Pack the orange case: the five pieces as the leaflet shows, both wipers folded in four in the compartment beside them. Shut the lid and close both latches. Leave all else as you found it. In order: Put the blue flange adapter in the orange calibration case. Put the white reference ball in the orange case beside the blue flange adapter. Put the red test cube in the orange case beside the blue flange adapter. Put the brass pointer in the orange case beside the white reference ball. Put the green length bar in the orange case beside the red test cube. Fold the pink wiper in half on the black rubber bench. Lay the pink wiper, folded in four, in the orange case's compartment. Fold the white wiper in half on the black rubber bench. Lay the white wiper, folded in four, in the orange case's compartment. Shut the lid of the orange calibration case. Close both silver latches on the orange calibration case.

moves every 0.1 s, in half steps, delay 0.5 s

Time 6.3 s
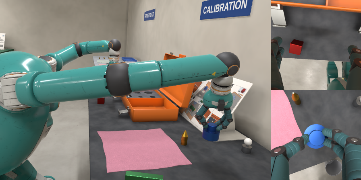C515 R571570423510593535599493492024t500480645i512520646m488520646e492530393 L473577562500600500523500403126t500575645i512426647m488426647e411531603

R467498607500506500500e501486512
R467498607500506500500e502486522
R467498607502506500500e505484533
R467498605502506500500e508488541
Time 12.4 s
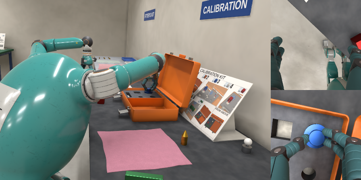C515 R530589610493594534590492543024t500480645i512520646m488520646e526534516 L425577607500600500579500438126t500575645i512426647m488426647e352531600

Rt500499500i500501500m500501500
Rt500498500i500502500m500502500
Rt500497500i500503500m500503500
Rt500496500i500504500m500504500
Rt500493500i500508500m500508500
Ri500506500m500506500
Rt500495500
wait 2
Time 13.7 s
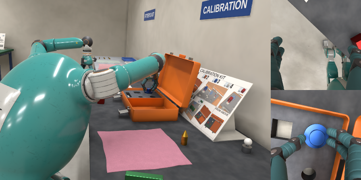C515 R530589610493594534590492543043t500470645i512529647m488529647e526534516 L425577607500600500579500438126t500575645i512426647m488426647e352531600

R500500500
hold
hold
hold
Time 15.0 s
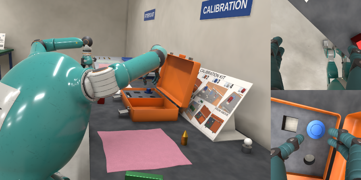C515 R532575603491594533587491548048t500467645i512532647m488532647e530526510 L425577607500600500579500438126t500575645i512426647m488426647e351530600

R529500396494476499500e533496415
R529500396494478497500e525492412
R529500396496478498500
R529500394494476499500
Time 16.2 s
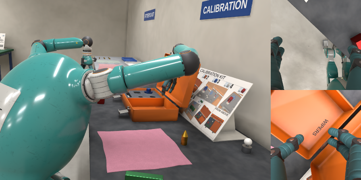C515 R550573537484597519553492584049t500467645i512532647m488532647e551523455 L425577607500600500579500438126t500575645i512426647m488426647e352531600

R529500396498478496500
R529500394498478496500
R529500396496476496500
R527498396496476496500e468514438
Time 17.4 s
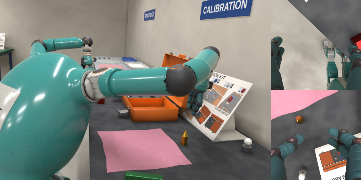C515 R569573464486599505501495600049t500467645i512532647m488532647e533531403 L425577607500600500579500438126t500575645i512426647m488426647e352531600

R544500408499472494500e477482488
R567500439499468492500
R587500473499464492500
R595502518499468494500
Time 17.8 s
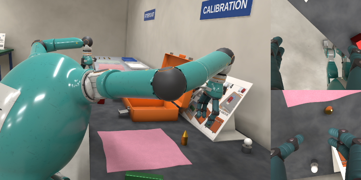C515 R574573444489599503485496599049t500467645i512532647m488532647e526531396 L425577607500600500579500438126t500575645i512426647m488426647e352531600

R593502552501472494500
R588502567501474494500
R583500569501476494500
R580502567501478494500
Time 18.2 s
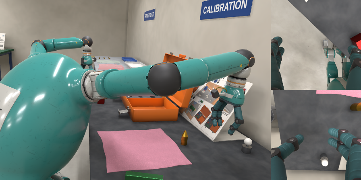C515 R586573427493600500463497593049t500467645i512532647m488532647e523528395 L425576607500600500579500438126t500575645i512426647m488426647e352531600

R574508560501480494500
R556524546501486494500
R539534532498490496500
R521524514
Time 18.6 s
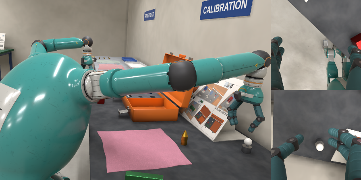C515 R608573438497600500443498582049t500467645i512532647m488532647e541528415 L425577607500600500579500438126t500575645i512426647m488426647e352531600

hold
hold
hold
R498528502
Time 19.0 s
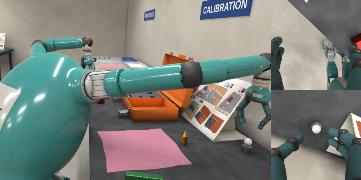C515 R621578448499600500434500575049t500467645i512532647m488532647e549531432 L425577607500600500579500438126t500575645i512426647m488426647e352531600

R496556504
R498564502
R498556500502500500500
R498552500
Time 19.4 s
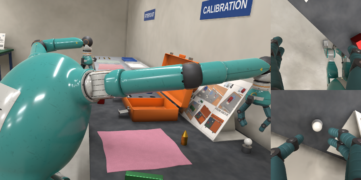C515 R622579449500600500433500575049t500467645i512532647m488532647e550531433 L425577607500600500579500438126t500575645i512426647m488426647e352531600

R500548500
R500530500
R500510500
hold
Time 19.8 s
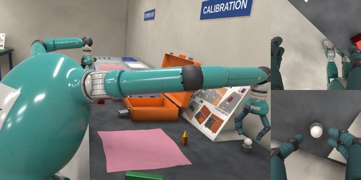C515 R621591449500600500433500575049t500467645i512532647m488532647e549534430 L425577607500600500579500438126t500575645i512426647m488426647e352531600

Rt500504500i500495500m500496500
Rt500505500m500495500
Ri500495500m500495500
Rt500505500i500495500m500495500
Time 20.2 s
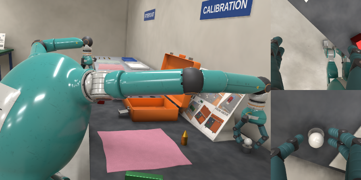C515 R621598449500600500433500575049t500467645i512532647m488532647e550535429 L425577607500600500579500438126t500575645i512426647m488426647e352531600

Rt500505500i500495500m500495500
Rt500505500i500495500m500495500
Rt500505500i500495500m500495500
Rt500505500i500495500m500495500
Rt500505500i500495500m500495500
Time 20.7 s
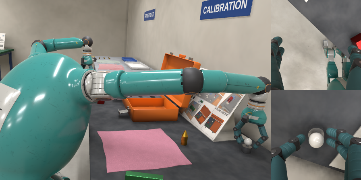C515 R621598449500600500433500575040t500471645i512528647m488528647e550535429 L425577607500600500579500438126t500575645i512426647m488426647e352531600

Rt500505500i500495500m500495500
Rt500505500i500495500m500495500
Rt500499500i500495500m500495500
Rt500499500i500495500m500499500
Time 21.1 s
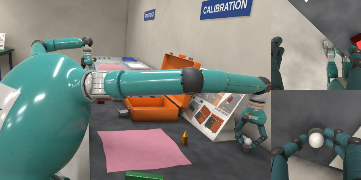C515 R621598449500600500433500575028t500477645i512522647m488522647e550535429 L425577607500600500579500438126t500575645i512426647m488426647e352531600

Ri500494500
Rt500504499i500498499m500497499
Rt500510496i500495497m500492497
Rt500514495i500493496m500490496
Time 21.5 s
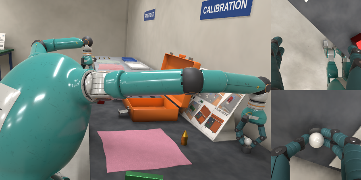C515 R621598449500600500433500575020t500481646i512517647m488518647e550535429 L425577607500600500579500438126t500575645i512426647m488426647e352531600

Rt500512496m500491497
Rm500491497
hold
hold
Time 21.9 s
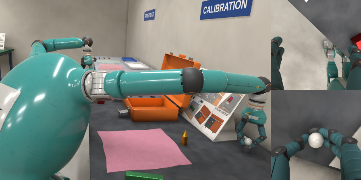C515 R621598449500600500433500574018t500480646i512513647m488517647e550535429 L425577607500600500579500438126t500575645i512426647m488426647e352531600

hold
R500466500
R500436500
R498424500
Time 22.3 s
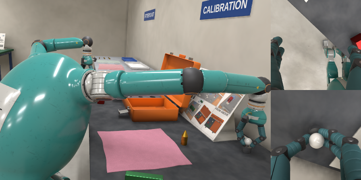C515 R621598449500600500433500575014t500483645i512513646m488516646e550535429 L425577607500600500579500438126t500575645i512426647m488426647e352531600

R494424499i500492497m500490496
R481426492t500512495i500491497m500488496
R462432482t500514494i500490496m500487495
R437448471i500489496
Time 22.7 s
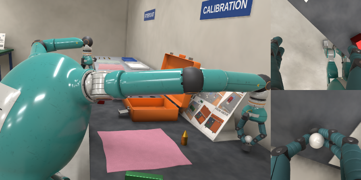C515 R621591449500600500433500575014t500483645i512513646m488516646e549534430 L426577607500600500579500438126t500575645i512426647m488426647e352531600

R415466465i500490496e446486404
R402482460
R398496459
R396500459
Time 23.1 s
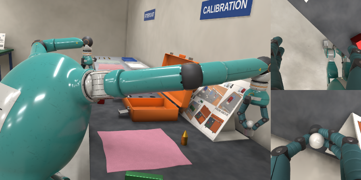C515 R618577448500600500433500575014t500483645i512513646m488515646e548531428 L426577607500600500579500438126t500575645i512426647m488426647e352531600

R393500467
R394498493e436510443
R399498524e456510463
R421500562e487504489
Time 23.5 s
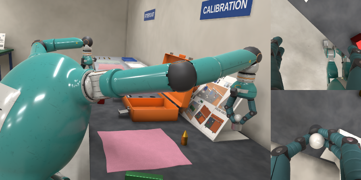C515 R597571439501600500433501575013t500483645i512512646m488515646e532528404 L425577607500600500579500438126t500575645i512426647m488426647e352531600

R444500591e520494516
R461500609e544490537
R470498612e555492548
R474498612e560494557
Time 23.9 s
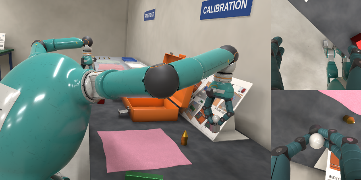C515 R576571436501600500433501575013t500483645i512512646m488515646e520529393 L425577607500600500579500438126t500575645i512426647m488426647e352531600

R475498610502500502500
R475498610
R475500610
R475500608
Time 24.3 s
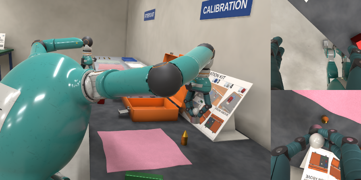C515 R565571456501600499433501575013t500483645i512512646m488515646e523528394 L425577607500600500579500438126t500575645i512426647m488426647e352531600

R475498608
R475498608
R475498608e536498600
R473498610e527496605
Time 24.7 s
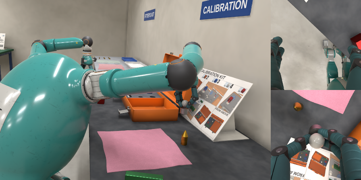C515 R559571483500600500433500575013t500483645i512512646m488515646e539527413 L425577607500600500579500438126t500575645i512426647m488426647e352531600

R473498608e519498607
R475500608500500500500e511498608
R475498608
R475498610
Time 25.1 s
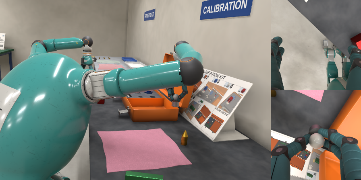C515 R554571504500600500434500575013t500483645i512512646m488515646e547527429 L425577607500600500579500438126t500575645i512426647m488426647e352531600

R475498610
R475498608
R475498608
R475500608e459498604
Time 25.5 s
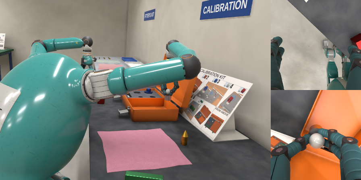C515 R549571528500600499434500575013t500483645i512512646m488515646e552526453 L425577607500600500579500438126t500575645i512426647m488426647e352531600

R475500606e449496601
R477498602e442502598
R480504594m500486495e436506590
R484516575e444512573
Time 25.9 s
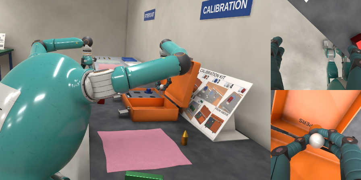C515 R543571553500600500434500575013t500483645i512512646m488515646e549527477 L425577607500600500579500438126t500575645i512426647m488426647e352531600

R488524555e456516552
R495518530e475508526
hold
hold
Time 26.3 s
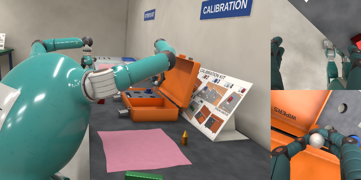C515 R538571578499600499434500575013t500483645i512512646m488515646e534528506 L425577607500600500579500438126t500575645i512426647m488426647e352531600

hold
R498522496504500500500
R499544494506500501500
R501546494
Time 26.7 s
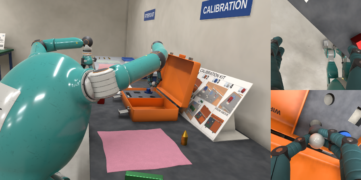C515 R536576586500600500434500575013t500483645i512512646m488515646e528530513 L425577607500600500579500438126t500575645i512426647m488426647e352531600

R500534498504500500500
R498528500
R498526500
R500524500
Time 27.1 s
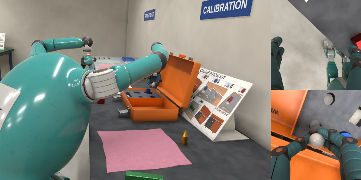C515 R536579586500600502433499575013t500483645i512512646m488515646e530531512 L425577607500600500579500438126t500575645i512426647m488426647e352531600

R500522498
R500512498
R500502500
hold
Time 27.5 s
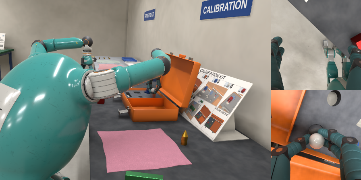C515 R536587585500600504434497575013t500483645i512512646m488515646e534536509 L425577607500600500579500438126t500575645i512426647m488426647e352531600

hold
R500500500t500507498i500495499m500493498
Rt500499500i500499500m500499500
Rt500498500i500502500m500501500
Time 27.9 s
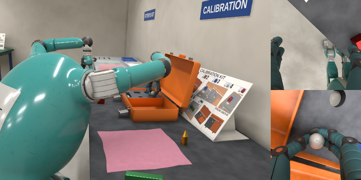C515 R536591585500600504433497575013t500483645i512512646m488515646e534538509 L425577607500600500579500438126t500575645i512426647m488426647e352531600

Rt500497500i500503500m500503500
Rt500497500i500504500m500504500
Rt500492500i500511500m500509500
Rt500491500i500514500m500512500
Rm500509499
Ri500507500
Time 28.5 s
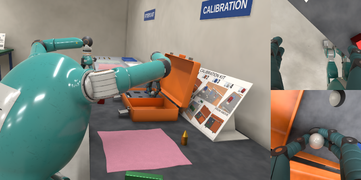C515 R536591585500600504433497575016t500481645i512513646m488516647e534538509 L425577607500600500579500438126t500575645i512426647m488426647e352531600

Rm500502500
R500496500
R500490500t500499500
R500488500
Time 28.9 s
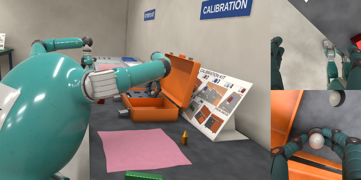C515 R536591585500600504433497575034t500473645i512524646m488525647e534538509 L425577607500600500579500438126t500575645i512426647m488426647e352531600

hold
hold
hold
R500468500 L518490482502488498500t500492500i500508500m500508500
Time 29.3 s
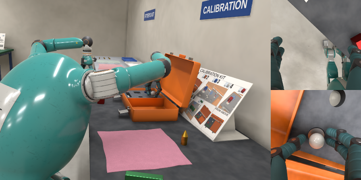C515 R536590585500600504434497575040t500471645i512528646m488529647e534537509 L425577607500600500579500438126t500575645i512426647m488426647e352531600

R500436498 L536482464504476496500t500488500i500512500m500512500
R501424486e497458492 L547486453506472497500t500489500i500511500m500511500
R505432468e511458475 L550496449508470497500t500491499i500511499m500511499
R510448441498500500500 L552500449508468497500t500493500i500511500m500511500
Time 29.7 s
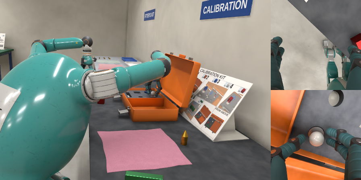C515 R536589585500600504434497575041t500470645i512528646m488529647e534537509 L425577607500600500579500438126t500575645i512426647m488426647e352531600

R515468417 L554500447506466497500t500494500i500511500m500511500
R518482403 L554500447506466497500t500494500i500512500m500512500
R517490399498500502500 L552500447508466497500t500493500i500512500m500512500e572490507
R517490397 L552502447508466497500t500493500i500512500m500512500e576484502
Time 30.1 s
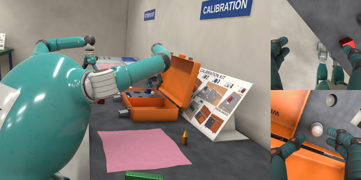C515 R536574582500600504434497575041t500470645i512529646m488529647e534529506 L435574598502600505589501455106t500562646i512439647m488439647e360530603

R517492397 L549506451506468499500t500492500i500505500m500505500
R517492399498500500500 L540522460504476498500t500491500i500504500m500504500
R518490399e516490405 L527536473504482498500t500491500i500502500m500502500
R517490399496500502500 L513526487t500501500
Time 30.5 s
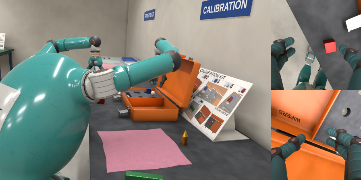C515 R540569562500600503433498575041t500470645i512529646m488529647e545527487 L446574586502599512598501479084t500555646i512453647m488453647e375529605

R517490397 Lt500497500i500507500m500507500
R517492399 L500502500500500500500t500500499i500501500m500501500
R519492397498500500500 Lt500492499i500504499m500504499
R518492399 Lt500497500i500498500m500498500
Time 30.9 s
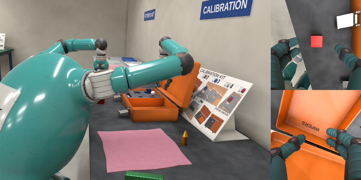C515 R543568542501600503433498575041t500470645i512529646m488529647e550526471 L454577578501599517600500497070t500546646i512459647m488459647e387528605

R516492407498500500500 Lt500497500i500498500m500498500
R508496443
R504498482
L500500502
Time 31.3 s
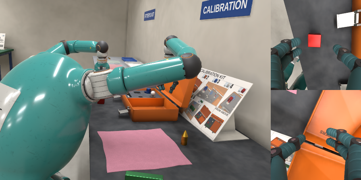C515 R547565516500600501433499575041t500470645i512529646m488529647e551525444 L455580577500598517600500499062t500543645i512463647m488463647e390529605

hold
L500504500
L498528498
L494552495500498500500
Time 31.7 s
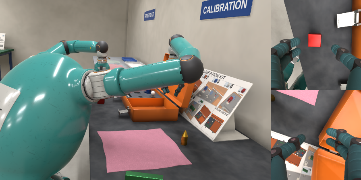C515 R549564503500600501433500575041t500470645i512529646m488529647e548525431 L455580577500598517600500499061t500540645i512462647m488462647e390529605

L494562495
L496562496
L496558498
L498550500
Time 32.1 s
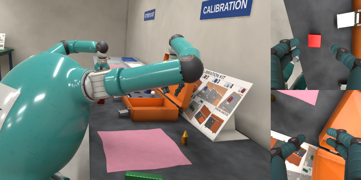C515 R549564503500600500433500575041t500470645i512529646m488529647e548525432 L455582577500598517600500499061t500540645i512461647m488461647e390531606

L500528500
L500508498
hold
L500500500t500496500i500504500m500504500
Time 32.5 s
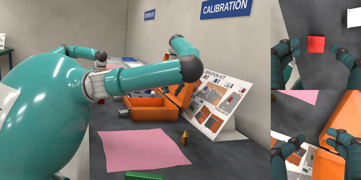C515 R549564503500600500433500575041t500470645i512529646m488529647e548525432 L454595576500598517600500500061t500540645i512461647m488461647e390538607

Lt500495500i500505500m500505500
Lt500495500i500505500m500505500
Lt500495500i500505500m500505500
Lt500495500i500505500m500505500
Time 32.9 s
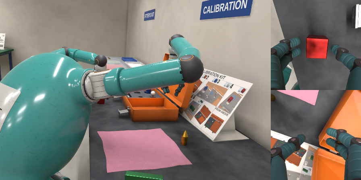C515 R549564503500600500433500575041t500470645i512529646m488529647e548525432 L454599576500599517600500500061t500540645i512461647m488461647e390540607

Lt500495500i500505500m500505500
Lt500495500i500505500m500505500
Lt500495500i500505500m500505500
Lt500501500i500505500m500505500
